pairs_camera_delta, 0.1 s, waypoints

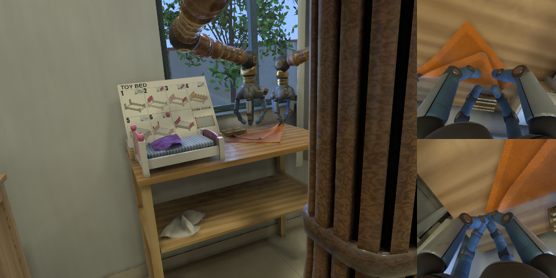R 391 -104 1483, 8 96 26, -65 -15 75, 0, tips 0 -5 176, 12 -1 180, -1 12 178, -12 1 178. L 204 -88 1357, 8 96 27, -23 28 -93, 40, tips 0 30 178, 30 0 179, 0 -30 179, -30 0 179. Base. Camera 1144, -8 -96 -26

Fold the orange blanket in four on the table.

R: position x=+0 y=+1 z=+0 rotation rx=+0.0 ry=+0.7 rz=-0.2 thumb thumb_x=+0 thumb_y=+15 thumb_z=-10 index index_x=-31 index_y=+1 index_z=-22 middle middle_x=+1 middle_y=-27 middle_z=-19 ring ring_x=+27 ring_y=-1 ring_z=-18 | L: position x=+27 y=+5 z=-19 rotation rx=-0.3 ry=+2.0 rz=+0.3 grip=+1 index index_x=+1 index_y=+0 index_z=+1 middle middle_x=+0 middle_y=+0 middle_z=+0 ring ring_x=+0 ring_y=+0 ring_z=+0 | base forward=+0 left=+0 turn_left=+0.0
